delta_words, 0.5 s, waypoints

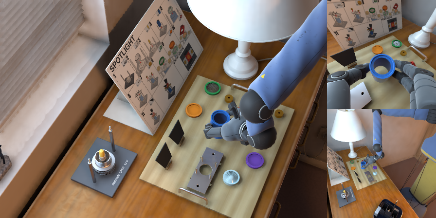R 161 1366 930, -32 70 64, 89 0 45, 53, tips 0 -38 176, 15 37 178, -15 38 178. Base. Camera 2222, -1 81 58, 100 1 0

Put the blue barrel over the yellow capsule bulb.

R left 124 up 70 near 39 tipnear 2 cw 8 tipright 1 close 14t500508498i500493499m500492499 B500500500
